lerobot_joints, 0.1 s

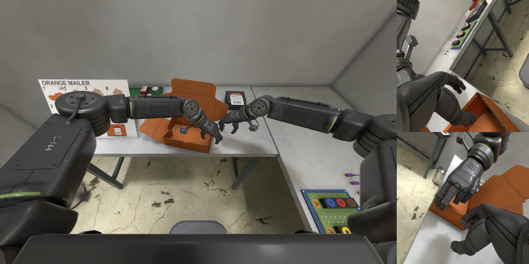R joints 83 49 -100 97 100 -41 -28, 527 -140 957, 0 0 -100, 39 92 0, 36, tips 13 15 104, 18 64 106, 3 64 105, -10 64 103, -23 65 92. L joints 86 19 -107 85 116 -42 -60, 483 -56 944, 11 -4 -99, 32 95 0, 49, tips 12 -9 104, 20 -70 105, 5 -70 105, -8 -34 55, -18 -33 50. Torso joints 785. Base. Head 0 52. Camera 130 -2 1449, 62 0 -79, 0 -100 0
{"right_j1.pos": 82.8, "right_j2.pos": 49.3, "right_j3.pos": -99.9, "right_j4.pos": 96.6, "right_j5.pos": 100.0, "right_j6.pos": -40.9, "right_j7.pos": -28.0, "right_grip.pos": 45, "right_thumb_x.pos": 13.0, "right_thumb_y.pos": 14.7, "right_thumb_z.pos": 104.4, "right_index_x.pos": 18.1, "right_index_y.pos": 64.1, "right_index_z.pos": 105.7, "right_middle_x.pos": 3.1, "right_middle_y.pos": 63.6, "right_middle_z.pos": 105.4, "right_ring_x.pos": -10.2, "right_ring_y.pos": 64.0, "right_ring_z.pos": 102.5, "right_little_x.pos": -23.1, "right_little_y.pos": 65.5, "right_little_z.pos": 92.2, "left_j1.pos": 85.8, "left_j2.pos": 18.7, "left_j3.pos": -106.7, "left_j4.pos": 84.7, "left_j5.pos": 116.4, "left_j6.pos": -42.5, "left_j7.pos": -60.1, "left_grip.pos": 61, "left_thumb_x.pos": 12.5, "left_thumb_y.pos": -8.7, "left_thumb_z.pos": 104.2, "left_index_x.pos": 19.9, "left_index_y.pos": -70.4, "left_index_z.pos": 105.0, "left_middle_x.pos": 5.5, "left_middle_y.pos": -70.3, "left_middle_z.pos": 105.1, "left_ring_x.pos": -8.4, "left_ring_y.pos": -33.5, "left_ring_z.pos": 55.5, "left_little_x.pos": -18.0, "left_little_y.pos": -32.9, "left_little_z.pos": 50.2, "t1.pos": 785.2, "forward.pos": 0.0, "left.pos": 0.0, "turn_left.pos": 0.0, "pan.pos": 0.0, "tilt.pos": 51.6}

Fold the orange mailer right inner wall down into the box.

{"right_j1.pos": 82.7, "right_j2.pos": 49.3, "right_j3.pos": -99.9, "right_j4.pos": 96.5, "right_j5.pos": 100.0, "right_j6.pos": -40.9, "right_j7.pos": -28.0, "right_grip.pos": 44, "right_thumb_x.pos": 12.0, "right_thumb_y.pos": 15.4, "right_thumb_z.pos": 104.2, "right_index_x.pos": 18.1, "right_index_y.pos": 64.1, "right_index_z.pos": 105.6, "right_middle_x.pos": 3.2, "right_middle_y.pos": 62.9, "right_middle_z.pos": 104.6, "right_ring_x.pos": -10.2, "right_ring_y.pos": 63.9, "right_ring_z.pos": 102.5, "right_little_x.pos": -23.1, "right_little_y.pos": 65.3, "right_little_z.pos": 92.2, "left_j1.pos": 86.4, "left_j2.pos": 23.2, "left_j3.pos": -103.9, "left_j4.pos": 82.1, "left_j5.pos": 119.9, "left_j6.pos": -48.4, "left_j7.pos": -62.6, "left_grip.pos": 62, "left_thumb_x.pos": 12.6, "left_thumb_y.pos": -7.8, "left_thumb_z.pos": 104.2, "left_index_x.pos": 19.9, "left_index_y.pos": -71.0, "left_index_z.pos": 105.0, "left_middle_x.pos": 5.4, "left_middle_y.pos": -71.0, "left_middle_z.pos": 105.1, "left_ring_x.pos": -8.5, "left_ring_y.pos": -33.5, "left_ring_z.pos": 55.4, "left_little_x.pos": -17.8, "left_little_y.pos": -33.0, "left_little_z.pos": 50.2, "t1.pos": 785.2, "forward.pos": -0.1, "left.pos": 0.0, "turn_left.pos": 0.0, "pan.pos": 0.0, "tilt.pos": 51.5}
